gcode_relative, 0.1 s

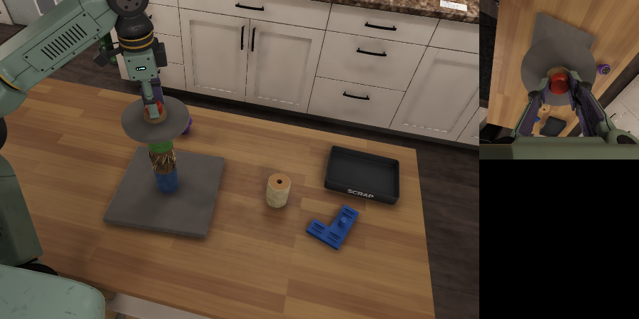R 656 -79 307, 4 -4 -100, 94 33 2, 33. Base. Camera 82 -333 806, 67 7 -74, 14 -99 4

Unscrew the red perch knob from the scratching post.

G91 G1 X0.4 Y0.1 Z0.0 A0.1 B-0.3 C-5.9 S30.7
